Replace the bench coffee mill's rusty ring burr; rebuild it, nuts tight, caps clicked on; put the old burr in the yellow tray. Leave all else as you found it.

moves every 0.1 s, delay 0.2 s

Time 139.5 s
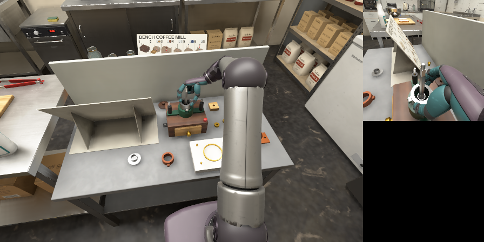C550 R505643398470583452411493544042t515517624i524571625m506578625r490543556l478541551e536565335 E491550

R500499499500500500500
hold
hold
hold
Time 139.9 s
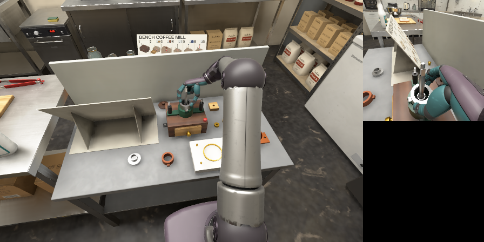C550 R504643398470583452410493544042t515517624i524571625m506578625r490543556l478541551e536565335 E491550

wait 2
R502497499500500499500
R503496500
R502496501
R500498501
R498499501t501528493i497491499m501482494
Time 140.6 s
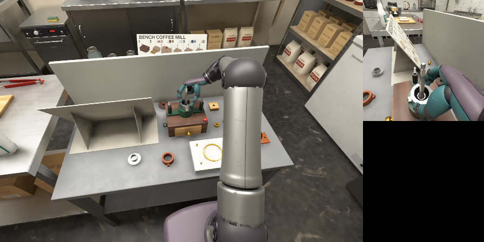C550 R505643398471583452410494544042t515517624i524571625m506578625r490543556l478541551e536565335 E491550

R497500499
hold
R499499496
R500499496
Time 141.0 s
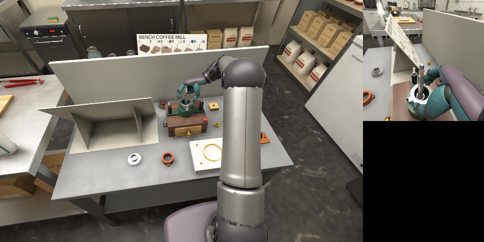C550 R504643399471583452410494544042t515517624i523571626m506578625r490543556l478541551e536565335 E491550

R501500496
R502500497
R503500498
R503500500
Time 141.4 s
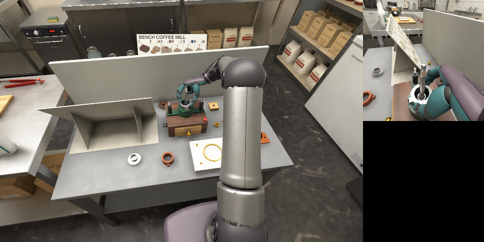C550 R504643398471583452410494544042t515517624i523571626m506578625r490543556l478541551e536564334 E491550

R503499502
R502499502
R500499502
R499499502
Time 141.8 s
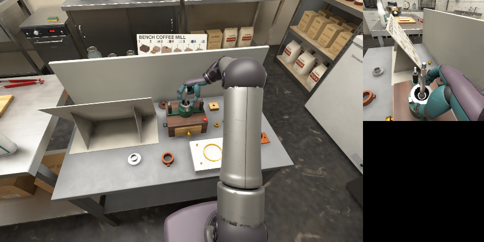C550 R505643398471583452410494544042t515517624i523571626m506578625r490543556l478541551e536565335 E491550

R498499501
R499500499
R500501498500500500500
hold
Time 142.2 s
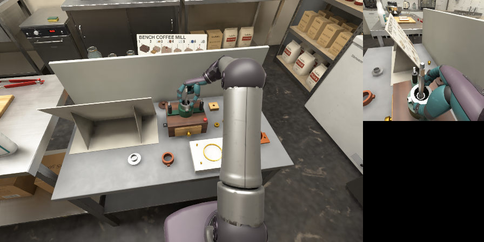C550 R505643399471583452410494544042t515517624i523571626m506578625r490543556l478541551e536565335 E491550

hold
hold
hold
R500500499
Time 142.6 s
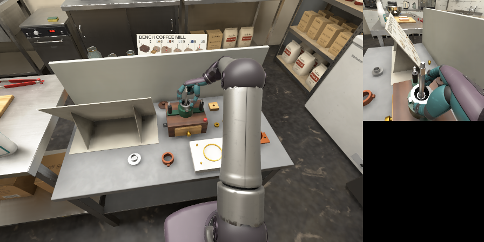C550 R505644398471583452410494544042t515517624i523571626m507578625r490543556l478541551e536565335 E491550

R500502499
R500504499
R500505499
R500504499
hold
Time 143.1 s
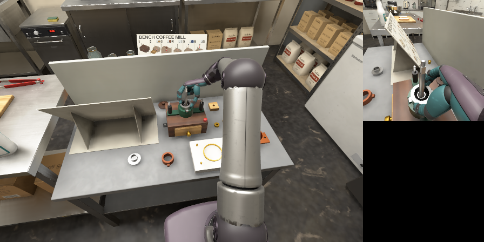C550 R505645398471583452410494544042t515517624i523571626m507578625r490543556l478541551e536566335 E491550

hold
R500500499
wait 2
R500500499500499500500t500514498i500496499m500491498
Rt501500500i499500500m500499500
Rt500498500i500502500m500502500
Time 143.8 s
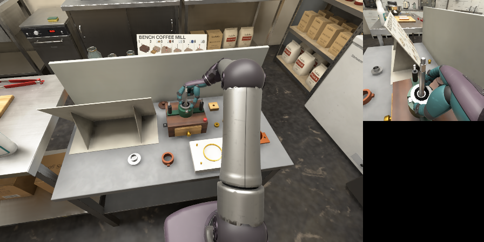C550 R505646398471583452410494544042t515517624i523571626m506578625r490543556l478541551e536566336 E491550

R500498498t500496500i500505500m500504500
R501488499t500492500i500516500m500510500r500499502l500499501
R502474498500501499500t500479499i500531498m500522499r500498506l501497503
R506457497501504498500t500474498i500530499m500524500r500499504l501498505
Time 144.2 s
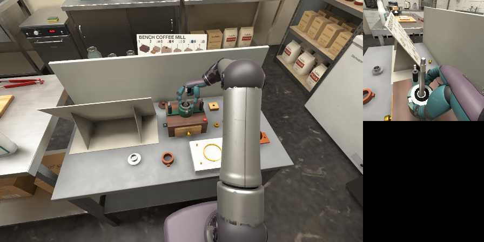C550 R505645398471583452410494543052t515512625i523576626m506582625r490543557l478541551e536566336 E491550

R512445494502506497500t500481498i500518499r501497504
R520438491503509495500i501507500r500498504
R526437489504511494500l500501503e498463462
R529438488504513493500r500500502
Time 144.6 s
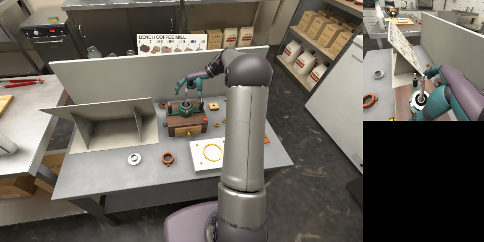C550 R508629397471585455413496549096t515488623i523605624m506606626r490540562l479539556e537557328 E491550

R530440487504514492500r500500502l500500503
R534444486505515491500r500501502
R538452484505516491500
R544474482506517491500
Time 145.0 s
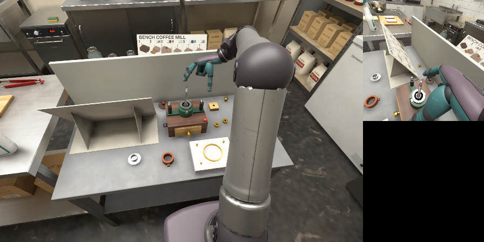C550 R518609394473589464421501562096t515488623i524604625m506606625r490540566l478539559e536545314 E491550

R549499481506517490500
R550522480505516491500
R548536481505515491500
R547543481505514492500
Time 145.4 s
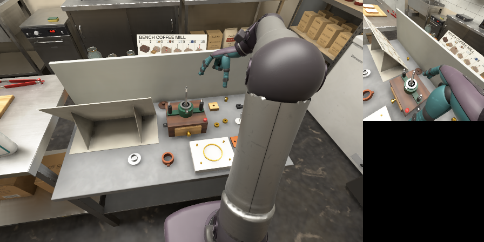C550 R534605388476594476436504576096t515488623i524604625m506606625r490540566l478539559e537538301 E491550

R546546482505514492500
R546546482505514492500
R545546482504514491500
R545546482504514491500
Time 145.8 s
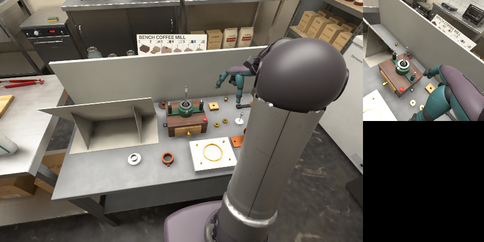C550 R550621383482597484450504586096t515488623i524604625m506606625r490540566l478539559e538537297 E491550

R545547482504514491500
R545547482505514492500e507504507
R545546482505514492500
R545546482505513492500
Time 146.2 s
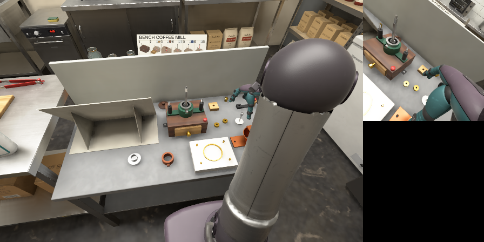C550 R564635378488599491463504593096t515488623i524604625m506606625r490540566l478539559e540537297 E491550

R543544482505513492500
R536537485504511493500
R527528488503509494500
R516517493
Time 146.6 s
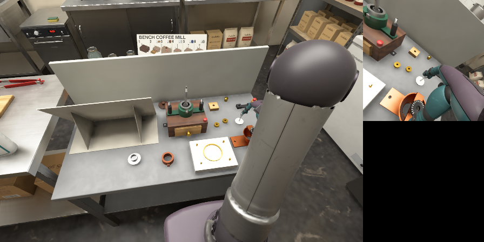C550 R580652373497600498480501598096t515488623i524604625m506606625r490540566l478539559e546540302 E491550

hold
hold
hold
R500499499
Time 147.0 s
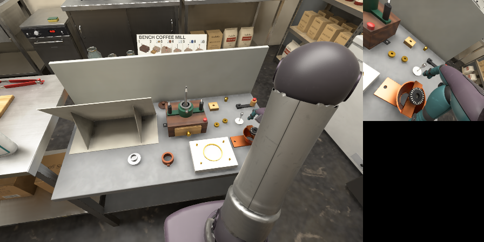C550 R584657371500600500485500599096t515488623i524604625m506606625r490540566l478539559e548541303 E491550

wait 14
R500506498
R500513498
R500519498
R500521498
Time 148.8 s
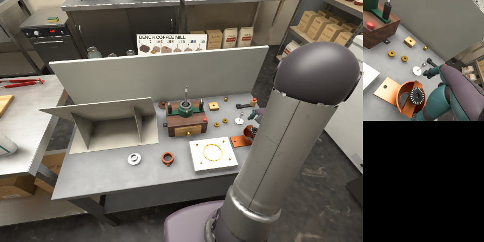C550 R584658371500600500484500599096t515488623i524604625m506606625r490540566l478539559e549541304 E491550

R500521499
R500520499
R500513499
hold
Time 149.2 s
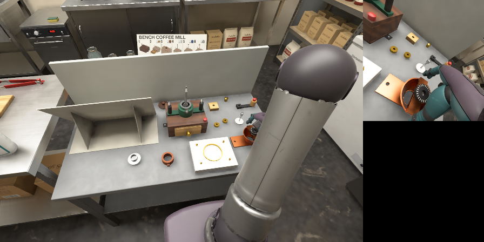C550 R585665371500600499485501599096t515488623i524604625m506606625r490540566l478539559e552544308 E491550

hold
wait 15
Rt500511502i500495501m500495500
Ri500495501
Ri500497500
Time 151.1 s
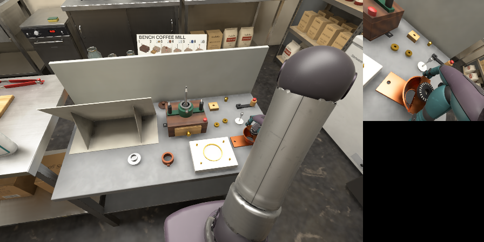C550 R584667371500600500485500599096t515488623i524604625m506606625r490540566l478539559e553545309 E491550

Rt500501501i500503499m500495500
hold
Rm500495500
R500500499t500501500m500495500
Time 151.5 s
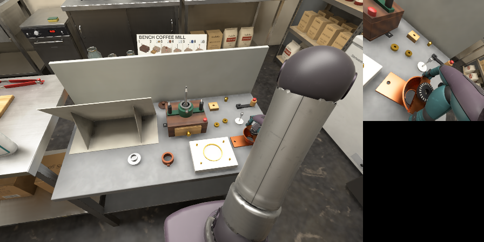C550 R584667371500600500485500599093t515492624i524601626m506600625r490540566l478539559e553545309 E491550

Rt500508502i500499500m500496500r500500499
Rt500521503i500493502m500491500r500500497l501500498
Rt501533503i499487503m500486500
Rm500485500r500500497l501500497
Rt501532502i499487503r500500497
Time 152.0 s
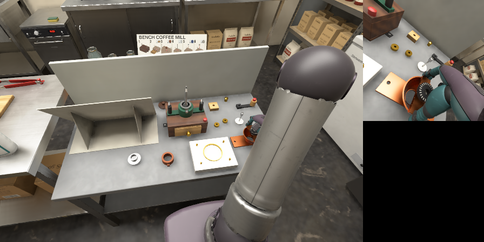C550 R584667371500600500485501599090t515494625i524600626m506597625r490540565l479539558e553545309 E491550

Rl501500498
Rt501531502r500500497l500500498
Rm499484499r500500497l500500498
hold
R500499499r500501497l500501498
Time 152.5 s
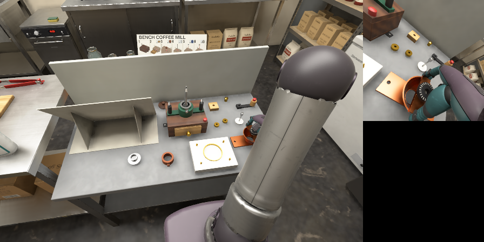C550 R584667371500600499485501599088t515495625i523599626m506597625r490540560l479539555e553545309 E491550

R500490499
R500476499
R495458501r500501498l500501498
R489444501
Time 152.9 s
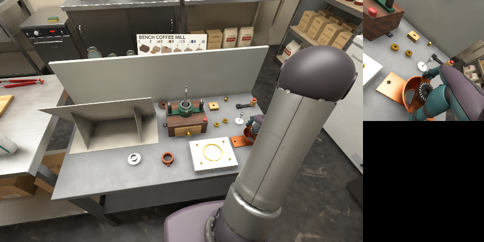C550 R584665370500600499485501599088t515495625i523599626m506597625r490541558l479540553e552544307 E491550

R475443503
R461447505i500488502r499502499
R449454506
R444456507
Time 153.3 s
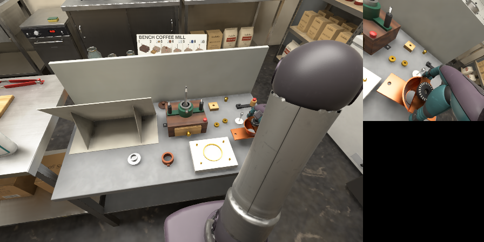C550 R579649371500600500485500599088t515495625i523599626m506597625r490542556l478541551e545538299 E491550

R443458507
R443458507
R443458508t499530501m500484499l500501500
R442458508
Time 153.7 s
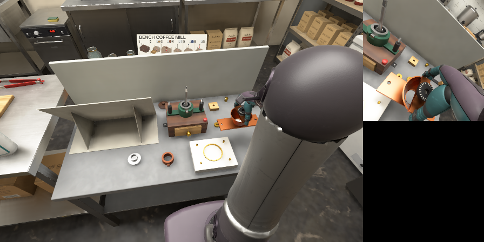C550 R558633374500600500484500599088t515495625i523599626m506597625r490543556l478541551e534532282 E491550

R442458509500501501500
R443458509
R444459513
R445460518
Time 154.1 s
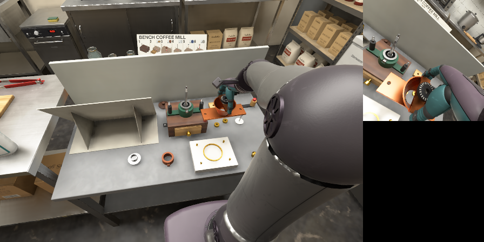C550 R539619378500600500485500599087t514496625i524599626m506598625r490543556l478542551e532531272 E491550

R447461525
R449463531500501500500
R450465536
R452468538
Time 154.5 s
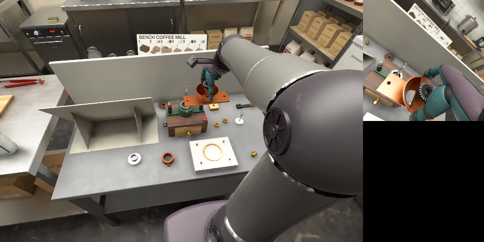C550 R520606385500600499485501599087t514496625i524599626m506598625r490543556l478542551e531531273 E491550

R461485533t501529502
R472507524
R484523513
R493528505
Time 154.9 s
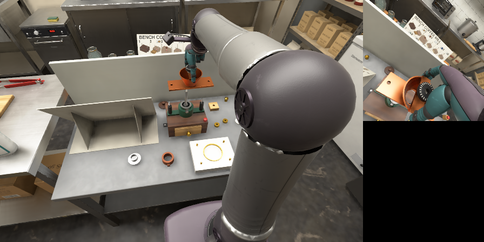C550 R507600396500600499486501599087t514496625i524599626m506598625r490543556l478542551e527532282 E491550

R499528501e493502507
R501527499
R501527499
R501527499
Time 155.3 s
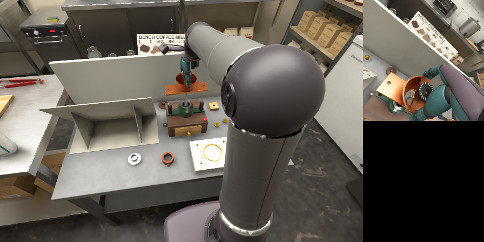C550 R504611398500600499485501599088t514496625i524599626m506598625r490543556l478542551e524534288 E491550

R502526499
R501524499
R501517499
R501508499
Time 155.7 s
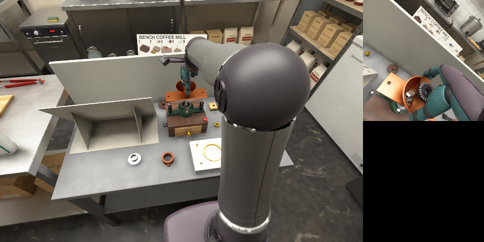C550 R504619398500600499486501599088t514496625i524599626m506598625r490543556l478542551e523535290 E491550

Rt502529502
hold
hold
hold
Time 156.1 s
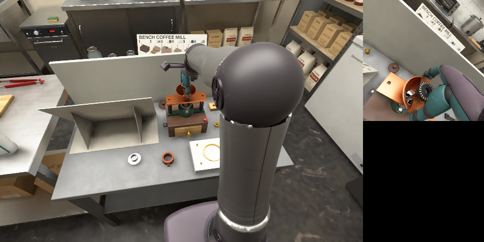C550 R504623398500600499486501599088t515496625i524599626m506598625r490543556l478542551e522535291 E491550

hold
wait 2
R502499499
R502501498501500501500
R503503497501500502500
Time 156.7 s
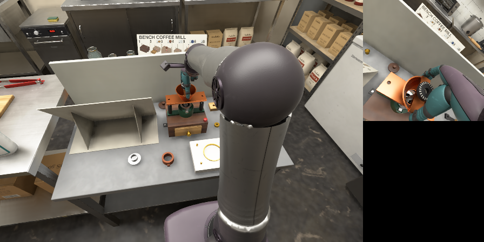C550 R504623398500600499486501599088t515496625i524599626m506598625r490543556l478542551e522535291 E491550

R502504497
R502505498
R501505499
R501505500
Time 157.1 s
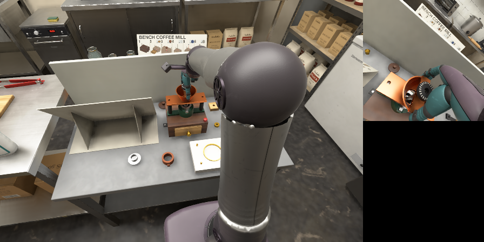C550 R504624398498600500486500599088t515496625i524599626m506598625r490543556l478542551e523535291 E491550

R502505501498500501500
R503504503496500502500
R503504504495500502500
R503504503496500502500
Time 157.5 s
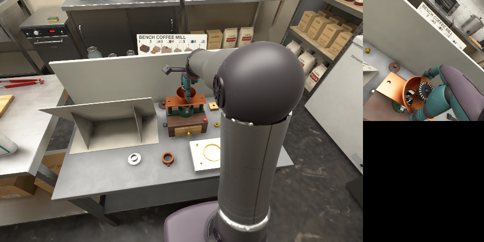C550 R505627398498600499486501599088t515496625i524599626m506598625r490543556l478542551e523536293 E491550

R502504502
R502505501
R501505500
R501505499
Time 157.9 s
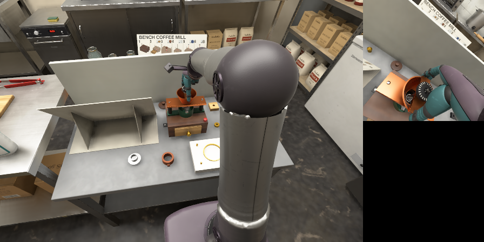C550 R505629399496600494485505599088t515495625i524599626m506597625r490543556l478542551e523537296 E491550

R500504498502501499500
R499503496505501498500
R498502494506500498500
R499501495505500498500
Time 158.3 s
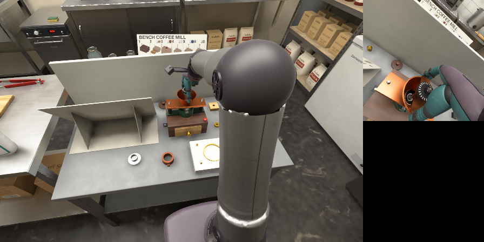C550 R505631399496600494485505599088t515495625i524599626m506597625r490543556l478542551e523537297 E491550

hold
hold
hold
R501499499500499500500t500523502i499491502m500486500
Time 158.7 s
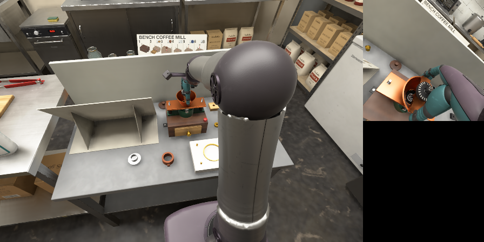C550 R505632398498600500486500599088t515495625i524599626m506597625r490543556l478542551e522536294 E491550

R501500499t500509502i500497501m500495501
Rt500499500i500501500m500501500
R501498499t500497500i500502500m500503500
R501487499t500497499m500505500
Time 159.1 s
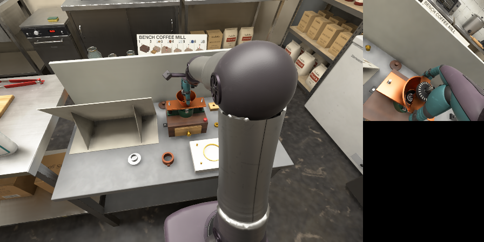C550 R505632398498600500485500599091t515494625i524600626m506598626r490543556l478542551e522536295 E491550

R501475499500501500500t500496499i500503499m500508500r500499502l500500502
R501467499t500496499i500505499m500506500r500498506l501498505
R501467498r500498504l501497506
R501477499r500498507l501499503
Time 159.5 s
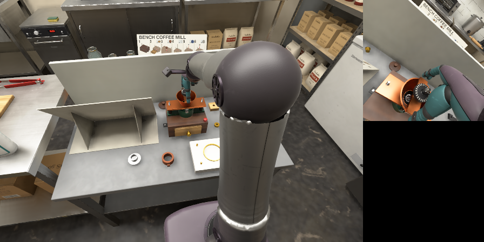C550 R505625398498600500486500599096t515489623i523602625m506606626r490542558l478542553e523535292 E491550

R501487499t500499500l500500502
Rr500499505l500500502
hold
hold
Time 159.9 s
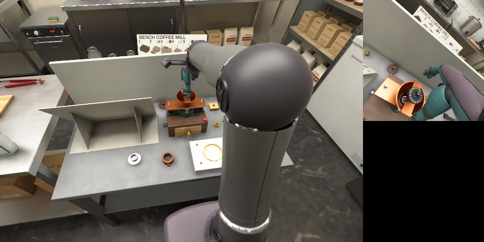C550 R505620398499600500486500599096t515488623i524605624m506607626r490540564l478540557e523535290 E491550

Rl501500501
Ri499500500m500493500
Ri496500500m499469495
Ri493500500m499446475l500499501
Ri493500500m500448458
Rm500469456
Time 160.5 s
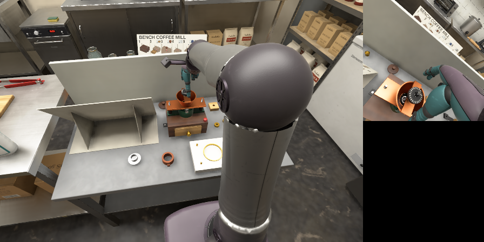C550 R505619398499600500486500599094t515488623i521606624m506587624r490540566l479540559e523535289 E491550

hold
hold
Rm500499496
hold
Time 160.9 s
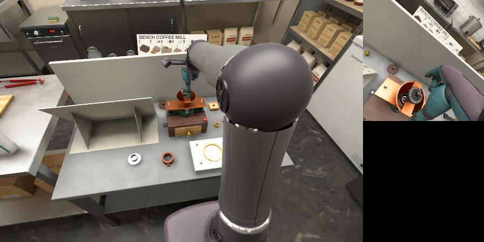C550 R505620398499600500486500599071t515488623i515604624m506544577r490540566l478539559e523535290 E491550

hold
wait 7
R510507499501500499500t500510501i500495501
R521515500501500497500t500516501i500488501
R534525500501500496500t500515501i500488501
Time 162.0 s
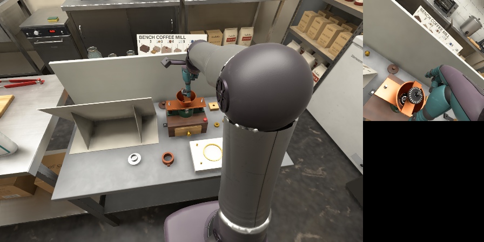C550 R505620398499600500486500599068t515490623i515603625m506543574r490540566l478539560e523535290 E491550

R543531501501500494500t500512500
R550536501501500493500t500514500i500492499
R552538501501500493500t500507500i500490499
R553539501501500493500t500506500i500490500
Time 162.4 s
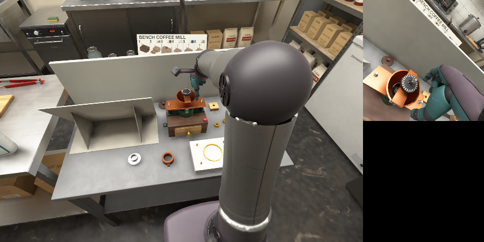C550 R518630399505600501486500599043t515508624i515589626m506543574r490540566l478539560e525536293 E491550

R552540500501500492500t500503500i500495500
R550541500501500492500i500496500
R547544500501499492500t500503500
R544547501502499492500t500505499i500492499m500500499r500500499
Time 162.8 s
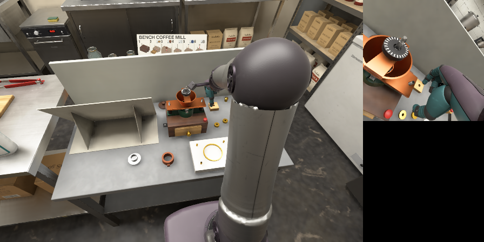C550 R536644399514599502486500599032t515514624i515580625m506543574r490540566l478539560e530538301 E491550

R541551501502500493500t500501500i500499500m501500500r500501500
R536553500501500493500t501510499i501490499m500500499r500501499l501501499
R532552500501500493500t500498501i500503501m500500501r500500501l501500500
R525545500501500494500
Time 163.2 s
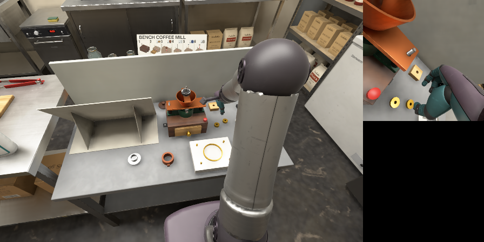C550 R550660400522597503485500599026t515518624i516575625m506543574r490540566l478539559e537544312 E491550

R519534499501500495500
R511520499t500498500i499502500
hold
Rr500500499
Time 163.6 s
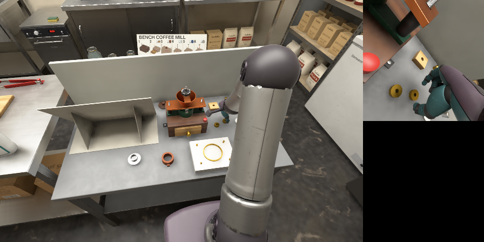C550 R557673400528596504485500599029t515516625i516577626m506543575r490540567l479539560e541550320 E491550

hold
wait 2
R500503499t500505500i500494500
R499508499
R499511499t500505500i500494500
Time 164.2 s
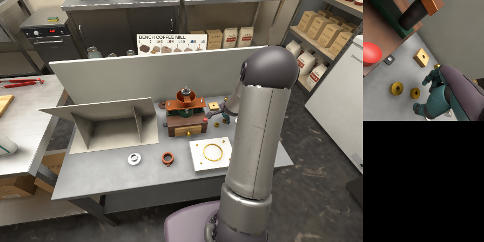C550 R558674400529596504485500599029t515516625i515577626m506543575r490540566l479539559e542551321 E491550

R499511499t500505500i500493500
R499508499t500504500i500494500
Rt500505500i500493500
R500501499t500505500i500493500
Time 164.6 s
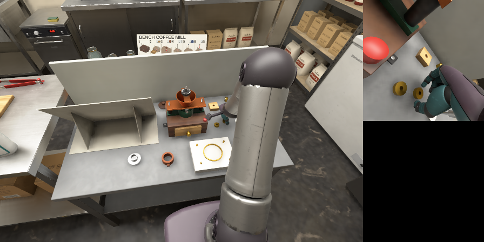C550 R558678400529596504485500599019t515523625i515569626m506543575r490540566l479539559e542553324 E491550

Rt499505500i500493500
Rt500501499i500497499
Rt500508498i501491497m500500499l500500499
Rt502516495i503484494m500500497r500500497l500500498
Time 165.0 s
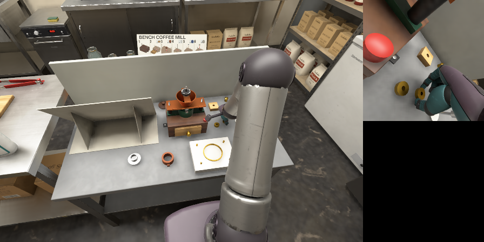C550 R558679400529596504485500599013t515526625i515564627m506543575r490540566l479539559e542553324 E491550

Rt502522494i503480493l501500497
Rm500500497r500500497
Rt502521494m500500497r500500497l501501497
Rm500500497r500500497
